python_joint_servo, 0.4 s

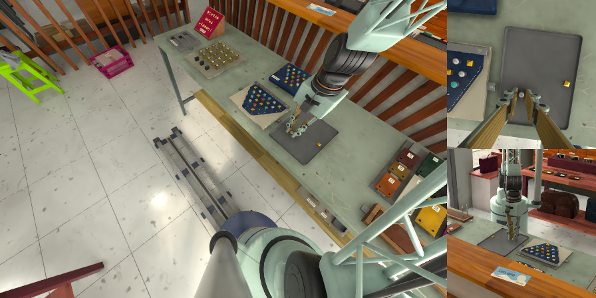R joints -19 24 134 0 22 39, 526 172 890, 0 0 -100, -34 -94 0, 22. Torso joints 48. Camera 34 243 1457, 38 24 -89, 52 -85 0
arm.servo_j([-0.335, 0.427, 2.337, -0.007, 0.379, 0.688])
arm.gripper.move(0.022)
torso.move(0.048)

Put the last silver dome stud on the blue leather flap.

arm.servo_j([-0.335, 0.428, 2.337, -0.007, 0.378, 0.689])
arm.gripper.move(0.000)
